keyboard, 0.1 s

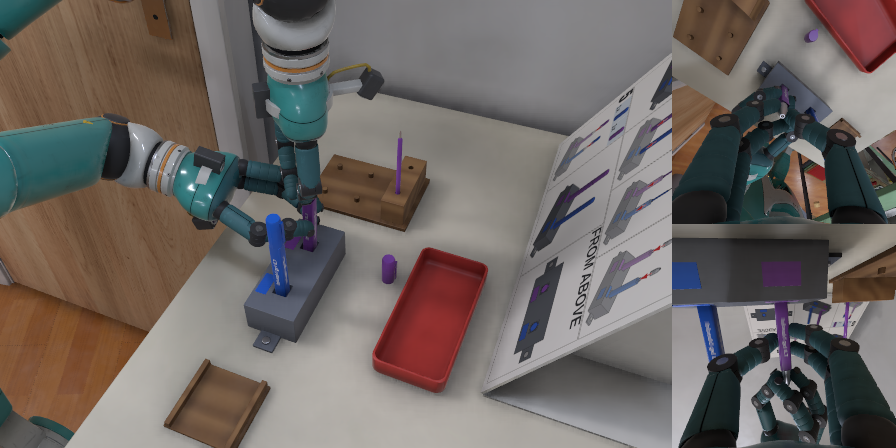R -52 557 543, 93 25 -27, 28 0 96, 7, tips 0 -13 145, 12 12 146, -12 12 146. L -50 505 539, -2 100 -2, 23 -1 -97, 0, tips 0 8 144, 12 -11 147, -12 -1 144. Camera 638, -2 72 69, 100 3 0

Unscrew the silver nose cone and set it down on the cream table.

R> x7 L> d2 s1 i1 q12
